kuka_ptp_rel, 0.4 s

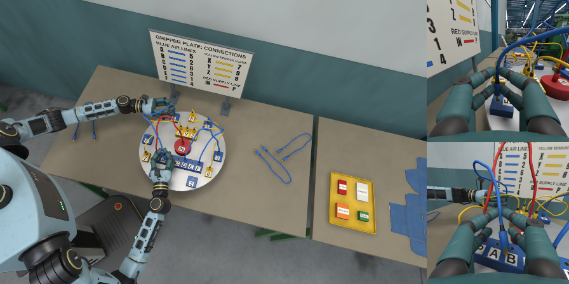R joints 4 28 -27 109 97 -25 17, 499 -15 964, 56 83 -1, 83 -56 8, 3, tips 18 -6 132, 19 14 132, -19 26 131, -19 -18 131. L joints 25 32 -29 78 134 -23 -5, 657 159 948, 77 -64 -1, -64 -77 0, 2, tips 18 8 132, 19 -10 132, -19 -12 131, -19 10 130. Torso joints 705. Base. Camera 390 -414 1939, 30 29 -91, 80 -60 7

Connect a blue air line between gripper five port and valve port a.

R: PTP_REL {A1 5.00, A2 5.56, A3 -3.32, A4 6.17, A5 -28.81, A6 -4.19, A7 32.05}
R: GRIP(0.0)
L: GRIP(0.0)
